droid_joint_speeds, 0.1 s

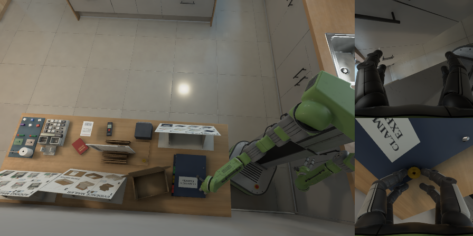R joints 22 -5 35 60 35 -109 -164, 457 -350 822, 0 1 -100, -100 5 0, 25, tips 18 -20 147, 18 21 147, -18 20 147, -18 -20 147. L joints -13 -33 3 69 42 -115 -135, -102 225 698, -81 13 -57, 57 -2 -82, 126, tips 19 74 147, 18 -74 146, -18 -74 147, -18 74 147. Torso joints 821. Base. Camera 596 -492 2199, -31 -20 -93, -54 84 0

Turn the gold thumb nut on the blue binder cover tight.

[0.00, 0.01, -0.01, -0.01, 0.00, 0.01, -0.03, 0.93, 0.000, 0.018, -0.014, 0.000, -0.034, -0.018, 0.000, -0.032, -0.015, 0.000, 0.032, -0.015, 0.00, 0.00, 0.00, 0.00, 0.00, 0.00, 0.00, 0.00, 0.000, 0.000, 0.000, 0.000, 0.000, 0.000, 0.000, 0.000, 0.000, 0.000, 0.000, 0.000, 0.000, 0.000, 0.000, 0.00]
